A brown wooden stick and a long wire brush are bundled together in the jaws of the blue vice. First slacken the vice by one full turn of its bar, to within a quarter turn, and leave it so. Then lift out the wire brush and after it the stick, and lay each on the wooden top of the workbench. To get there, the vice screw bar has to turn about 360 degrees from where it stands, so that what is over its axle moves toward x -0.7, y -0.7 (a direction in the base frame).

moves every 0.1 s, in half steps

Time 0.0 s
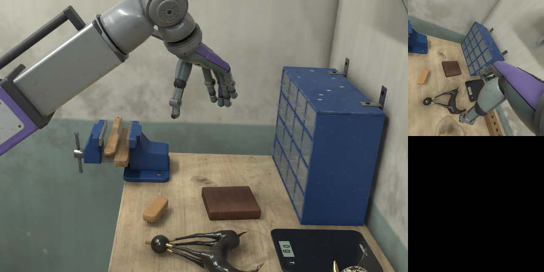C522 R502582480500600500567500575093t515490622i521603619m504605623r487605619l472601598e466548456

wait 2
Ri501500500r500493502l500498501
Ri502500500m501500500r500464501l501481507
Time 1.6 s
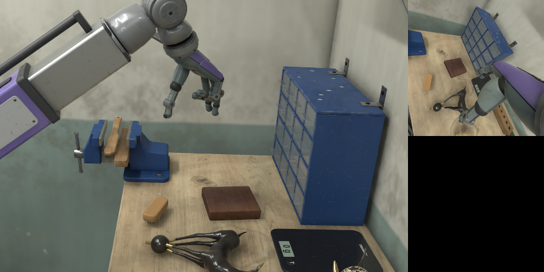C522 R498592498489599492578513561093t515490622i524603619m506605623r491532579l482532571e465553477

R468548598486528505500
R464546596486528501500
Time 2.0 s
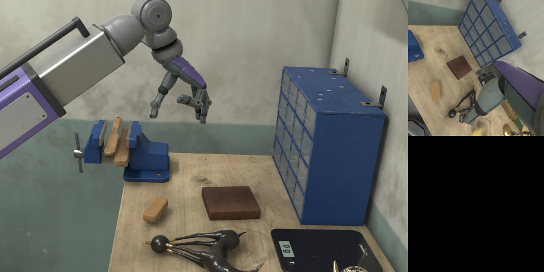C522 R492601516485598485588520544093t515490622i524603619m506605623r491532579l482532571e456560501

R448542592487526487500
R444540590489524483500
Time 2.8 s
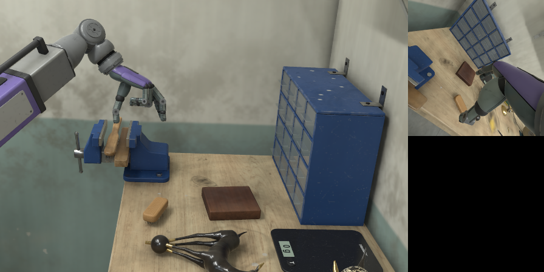C522 R465618556513596476599490512093t515490622i524603619m506605623r491532579l482532571e419581541

R416524571510506465500
R416522567512502465500
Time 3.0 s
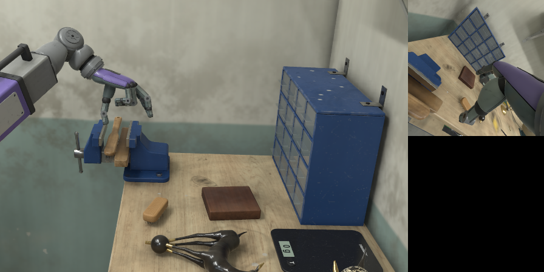C522 R456621564525595479597476509093t515490622i524603619m506605623r491532579l482532571e407587546

R412518564516498465500
R408516560520496467500
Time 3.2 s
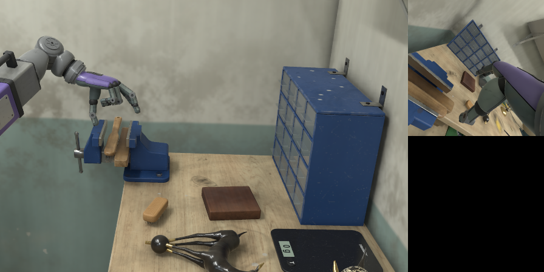C522 R447623571538591484593463508093t515490622i524603619m506605623r491532579l482532571e395594550

R411514552520494469500
R413514548520492471500
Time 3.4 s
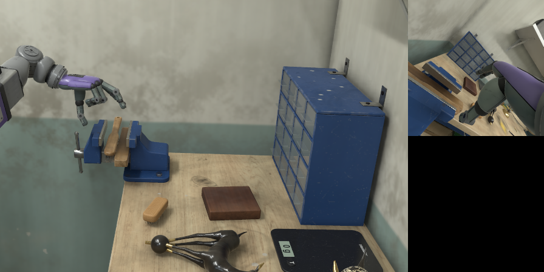C522 R438624577549587492587451506093t515490622i524603619m506605623r491532579l482532571e384600552

R424510539518492475500
R440506530515492481500
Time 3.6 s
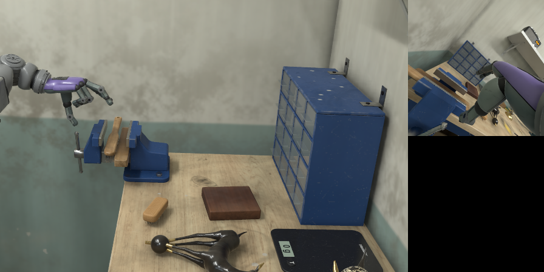C522 R431625581556583497583444505093t515490622i524603619m506605623r491532579l482532571e375605553

R463504518509496489500
hold
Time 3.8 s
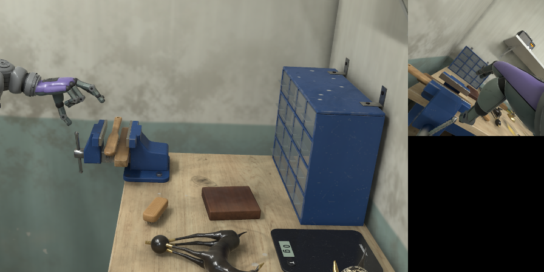C522 R425625585562579503579438504093t515490622i524603619m506605623r491532579l482532571e371607554

hold
hold
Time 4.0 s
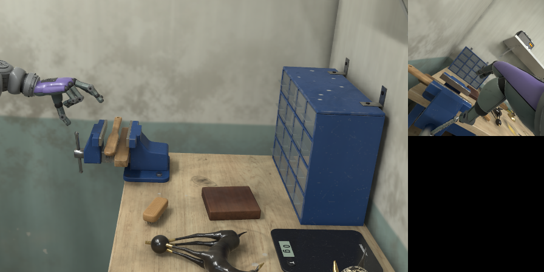C522 R425626585562579503579438504093t515490622i524603619m506605623r491532579l482532571e371608554

hold
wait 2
R502498496
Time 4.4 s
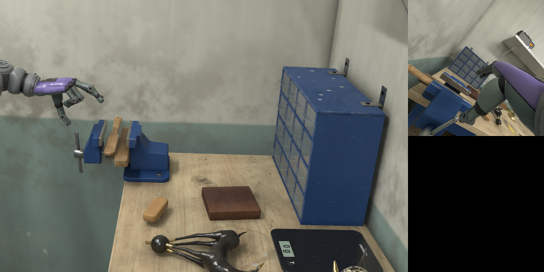C522 R425626585561579503579438504093t515490622i524603619m506605623r491532579l482532571e371608554

hold
hold
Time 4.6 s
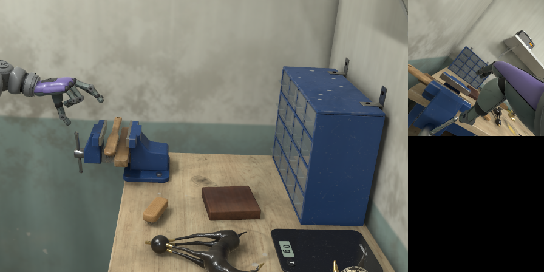C522 R425625585561579503579438504093t515490622i524603619m506605623r491532579l482532571e371607553

R498502500500498498500
R485516513501498492500t500504500i500497501m500496500
